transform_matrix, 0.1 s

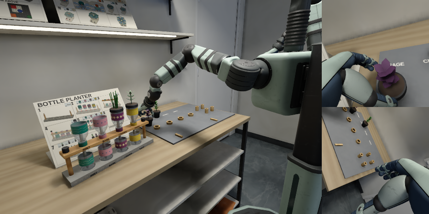R 389 -236 1133, 1 0 -100, 64 76 1, 81, tips 13 -10 103, 18 89 104, 3 90 105, -11 90 102. L 509 518 889, 36 -27 -89, -58 -81 0, 69, tips 13 0 104, 20 -81 105, 5 -81 105, -8 -34 55. Base. Camera -463 679 1218, 93 -24 -28, -27 -96 -5
right matrix: -0.764 0.645 0.007 0.389 0.645 0.764 0.001 -0.236 -0.005 0.005 -1.000 1.133; gripper: 0.081; thumb: 0.013 -0.010 0.103; index: 0.018 0.089 0.104; middle: 0.003 0.090 0.105; ring: -0.011 0.090 0.102
left matrix: 0.725 -0.584 0.364 0.509 -0.520 -0.811 -0.267 0.518 0.451 0.004 -0.892 0.889; gripper: 0.069; thumb: 0.013 0.000 0.104; index: 0.020 -0.081 0.105; middle: 0.005 -0.081 0.105; ring: -0.008 -0.034 0.055
base: 0.000 0.000 0.000

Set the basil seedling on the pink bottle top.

right matrix: -0.764 0.645 0.007 0.389 0.645 0.764 0.000 -0.235 -0.005 0.005 -1.000 1.133
left matrix: 0.725 -0.584 0.365 0.517 -0.520 -0.812 -0.266 0.512 0.452 0.003 -0.892 0.866; gripper: 0.059; thumb: 0.013 -0.006 0.104; index: 0.020 -0.077 0.105; middle: 0.005 -0.076 0.105; ring: -0.009 -0.034 0.055
